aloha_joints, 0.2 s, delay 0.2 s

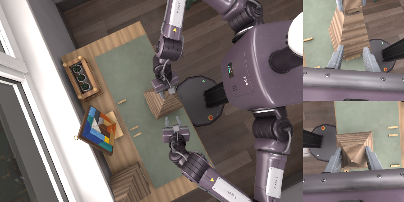R joints 111 34 -99 111 -61 28 -111, 408 9 383, -12 42 -90, 96 29 1, 46. L joints 104 71 -97 120 -59 35 57, 407 135 386, -7 -66 -74, -100 9 0, 40. Torso joints 817. Base. Camera 504 125 1191, -2 -11 -99, -99 16 0
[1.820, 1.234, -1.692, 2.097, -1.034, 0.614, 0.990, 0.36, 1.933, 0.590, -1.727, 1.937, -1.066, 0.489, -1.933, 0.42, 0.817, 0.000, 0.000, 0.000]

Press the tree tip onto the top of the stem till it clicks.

[1.822, 1.231, -1.691, 2.093, -1.036, 0.617, 0.989, 0.36, 1.925, 0.581, -1.735, 1.935, -1.067, 0.478, -1.935, 0.51, 0.816, 0.000, 0.000, 0.000]
